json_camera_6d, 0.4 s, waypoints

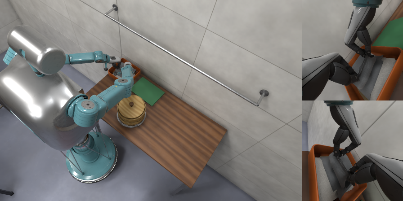R -182 -222 1613, -5 38 92, 3 -92 38, 0, tips 15 42 125, 24 51 126, 2 48 126. L -257 -261 1628, 5 43 90, -83 52 -20, 0, tips 16 -38 125, 17 -51 126, 4 -47 126. Base. Camera 1372, 6 -50 -87
{"right": {"position": [-0.182, -0.222, 1.613], "rotation": [-0.998, -0.047, -0.036, 0.029, -0.923, 0.384], "gripper": 0.000, "thumb": [0.015, 0.042, 0.125], "index": [0.024, 0.051, 0.126], "middle": [0.002, 0.048, 0.126]}, "left": {"position": [-0.257, -0.261, 1.628], "rotation": [0.556, 0.735, -0.388, -0.829, 0.521, -0.202], "gripper": 0.000, "thumb": [0.016, -0.038, 0.125], "index": [0.017, -0.051, 0.126], "middle": [0.004, -0.047, 0.126]}, "base": [0.000, 0.000, 0.000]}

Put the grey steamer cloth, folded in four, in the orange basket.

{"right": {"position": [-0.184, -0.213, 1.619], "rotation": [-0.998, -0.035, -0.045, 0.013, -0.911, 0.413], "gripper": 0.000, "thumb": [0.017, 0.063, 0.116], "index": [0.020, 0.036, 0.120], "middle": [0.004, 0.040, 0.122]}, "left": {"position": [-0.262, -0.253, 1.637], "rotation": [0.563, 0.732, -0.384, -0.826, 0.515, -0.230], "gripper": 0.000, "thumb": [0.017, -0.062, 0.116], "index": [0.020, -0.036, 0.120], "middle": [0.005, -0.040, 0.122]}, "base": [0.000, 0.000, 0.000]}
